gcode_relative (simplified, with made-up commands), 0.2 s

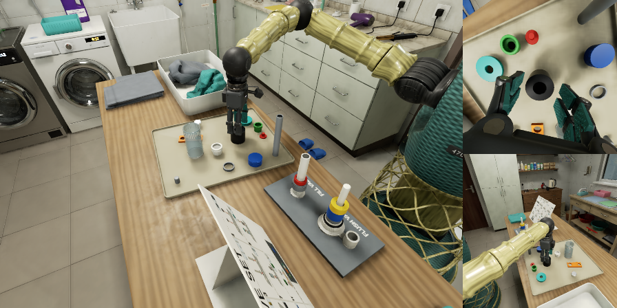R 641 -551 78, 0 0 -100, 82 57 0, 67. Camera 1102 39 612, -43 -60 -67, -79 61 -3

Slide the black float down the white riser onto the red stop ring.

G91 G1 X0.3 Y-0.8 Z-12.1
